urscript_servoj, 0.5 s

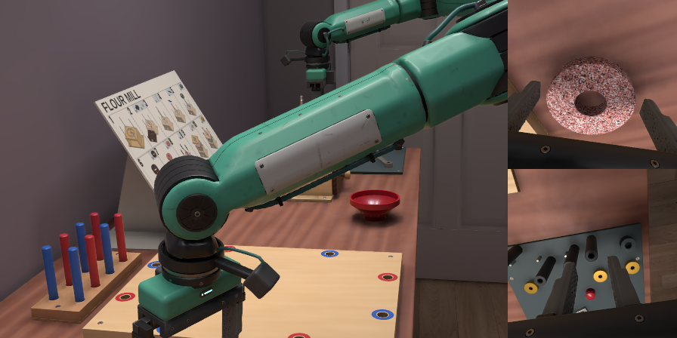R joints 93 60 -104 100 -90 79 -140, 582 -374 926, 0 0 -100, -1 -100 0, 34. L joints 84 69 -109 47 -67 66 -57, 564 766 848, 11 -7 -99, 51 86 -1, 110. Torso joints 639. Base. Camera 317 1379 1253, 24 -93 -26, -97 -24 -6
servoj([1.6280, 1.0545, -1.8114, 1.7406, -1.5752, 1.3777, -2.4475]) # right
rq_move(177) # right
servoj([1.4664, 1.2098, -1.9100, 0.8265, -1.1743, 1.1593, -0.9985]) # left
rq_move(1) # left
set_torso([0.639])
set_base([0.000, 0.000, 0.0000])

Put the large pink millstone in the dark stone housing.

servoj([1.4003, 1.1774, -1.8980, 0.7753, -1.1355, 1.1237, -1.0313]) # left
set_base([0.000, 0.000, 0.0002])
